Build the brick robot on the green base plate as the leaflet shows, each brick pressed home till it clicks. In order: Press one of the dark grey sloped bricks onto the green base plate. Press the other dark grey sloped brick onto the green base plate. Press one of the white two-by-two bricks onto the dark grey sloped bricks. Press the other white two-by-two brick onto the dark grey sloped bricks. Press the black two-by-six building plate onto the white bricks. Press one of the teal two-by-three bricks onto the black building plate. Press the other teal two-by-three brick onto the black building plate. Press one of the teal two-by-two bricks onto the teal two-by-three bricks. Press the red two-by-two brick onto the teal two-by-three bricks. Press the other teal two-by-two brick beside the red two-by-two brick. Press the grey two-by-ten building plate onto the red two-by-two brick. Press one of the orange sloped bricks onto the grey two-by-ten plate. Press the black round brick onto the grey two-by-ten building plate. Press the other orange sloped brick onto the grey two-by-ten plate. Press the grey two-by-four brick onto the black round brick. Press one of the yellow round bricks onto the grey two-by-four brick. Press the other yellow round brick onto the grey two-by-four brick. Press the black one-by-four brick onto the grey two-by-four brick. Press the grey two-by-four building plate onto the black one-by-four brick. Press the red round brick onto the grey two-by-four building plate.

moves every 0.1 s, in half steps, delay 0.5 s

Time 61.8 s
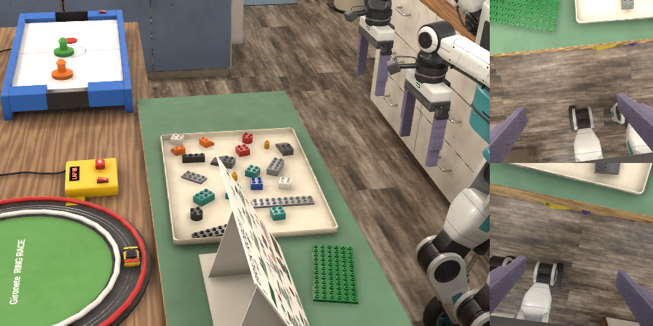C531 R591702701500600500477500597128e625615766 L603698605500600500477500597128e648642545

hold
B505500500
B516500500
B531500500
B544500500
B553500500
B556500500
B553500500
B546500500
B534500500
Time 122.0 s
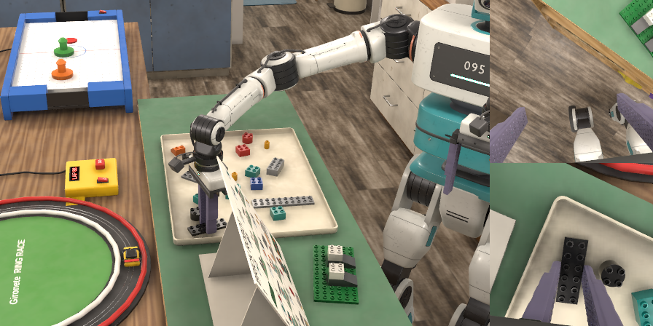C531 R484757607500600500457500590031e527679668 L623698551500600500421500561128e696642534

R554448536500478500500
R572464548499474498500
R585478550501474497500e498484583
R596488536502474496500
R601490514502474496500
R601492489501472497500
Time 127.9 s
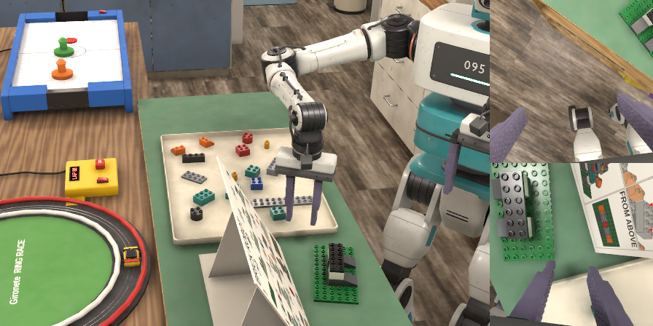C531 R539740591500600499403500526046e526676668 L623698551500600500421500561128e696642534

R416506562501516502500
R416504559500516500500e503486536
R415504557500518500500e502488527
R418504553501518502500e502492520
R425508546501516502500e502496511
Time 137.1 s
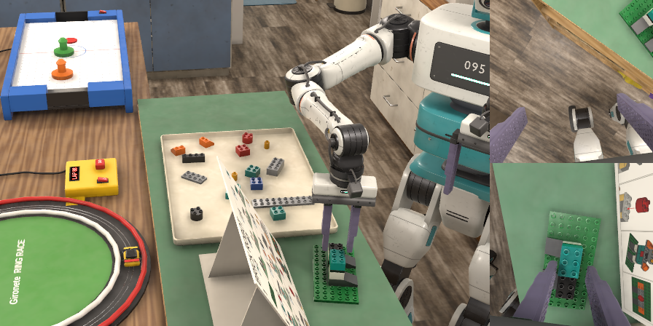C531 R556737563499600499400500508041e539674638 L623698551500600500421500561128e696642534

R446512590502502499500
R442510587
R440510584502502499500
R437510582500504500500
R436510580500504500500
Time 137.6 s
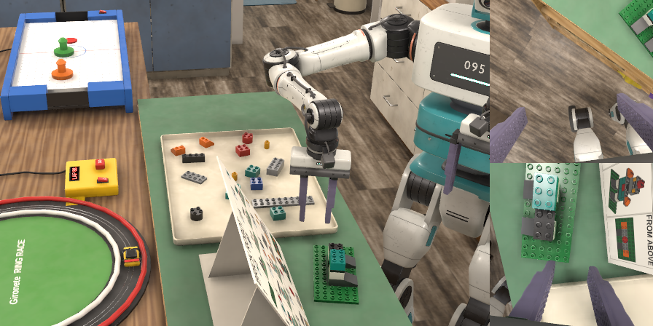C531 R546736588499600499401499510046e527675663 L623698551500600500421500561128e696642534

R433508579
R430508574503502501500
R429510572503504501500
R430510567500504500500
R435512559
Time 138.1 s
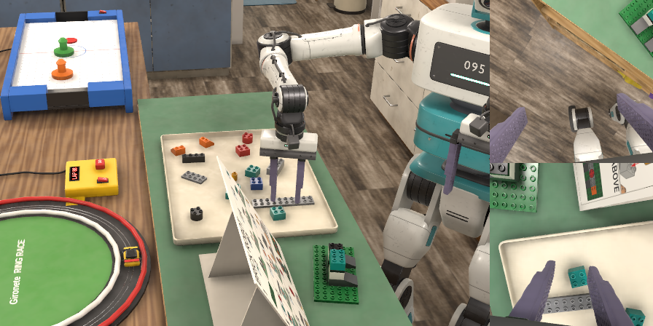C531 R529739614500600499401500513046e525673690 L623698551500600500421500561128e696642534

R444514551501502502500
R454518541501504502500
R466524529
R481526516
R494524506
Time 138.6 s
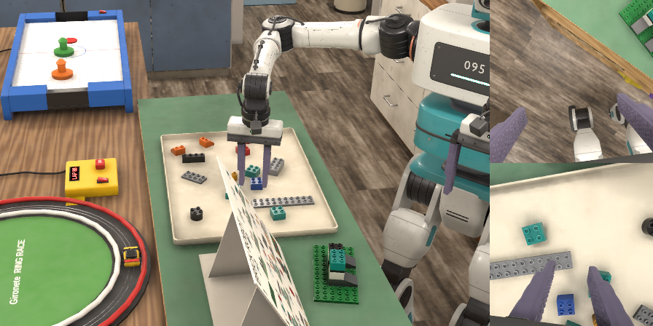C531 R510742634500600500401500516046e528669707 L623698551500600500421500561128e696642534

R498514501
R500504500
hold
hold
R500516500
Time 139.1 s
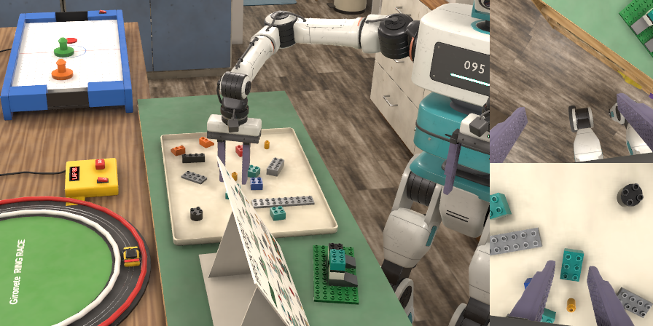C531 R499747644500600500402500518046e529669712 L623698551500600500421500561128e696642534

R501530502e498498497
R503530501
R500520500
R500514500
hold
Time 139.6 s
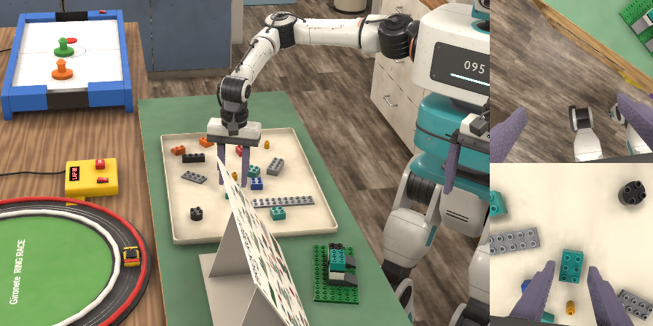C531 R499749644500600500402500518046e530669712 L623698551500600500421500561128e696642534

hold
R500500500500502500460
R500500500500502500460
R500500500500500500460
R500500500500500500464
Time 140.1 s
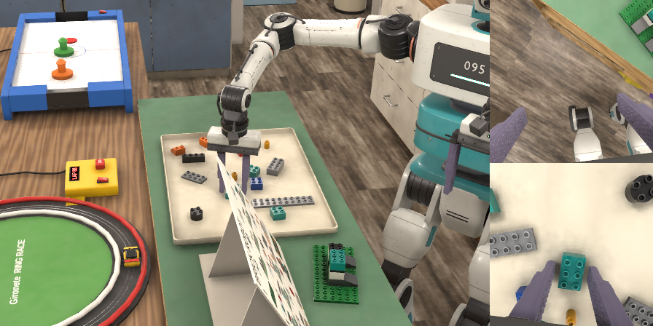C531 R499755645500600500402500518046e529669711 L623698551500600500421500561128e696642534

hold
hold
hold
hold
hold
